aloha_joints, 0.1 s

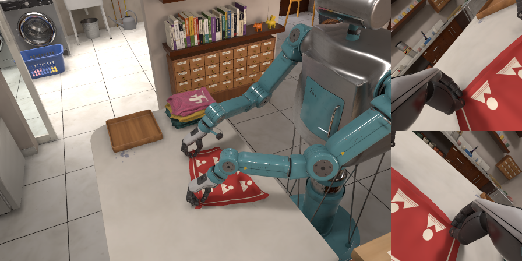R joints 32 15 -26 88 0 -74 39, 570 -208 13, 1 0 -100, 97 -24 1, 2, tips 16 41 121, 21 57 123, 4 59 124. L joints 50 -4 -34 54 9 -57 18, 630 35 15, 1 0 -100, -97 25 -1, 7, tips 16 -37 123, 21 -58 125, 4 -59 125. Torso joints 323. Base. Camera 833 736 899, -23 -76 -61, -94 34 -7
[0.864, -0.066, -0.589, 0.950, 0.157, -0.997, 0.311, 0.07, 0.016, -0.037, 0.123, 0.021, -0.058, 0.125, 0.004, -0.059, 0.125, 0.550, 0.255, -0.456, 1.527, 0.002, -1.299, 0.689, 0.02, 0.016, 0.041, 0.121, 0.021, 0.057, 0.123, 0.004, 0.059, 0.124, 0.323, 0.000, 0.000, 0.000]

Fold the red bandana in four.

[0.863, -0.067, -0.589, 0.937, 0.158, -0.993, 0.309, 0.03, 0.015, -0.038, 0.124, 0.021, -0.056, 0.125, 0.004, -0.056, 0.125, 0.547, 0.253, -0.458, 1.522, 0.003, -1.300, 0.689, 0.00, 0.018, 0.059, 0.113, 0.020, 0.044, 0.118, 0.004, 0.052, 0.122, 0.322, 0.000, 0.000, 0.000]
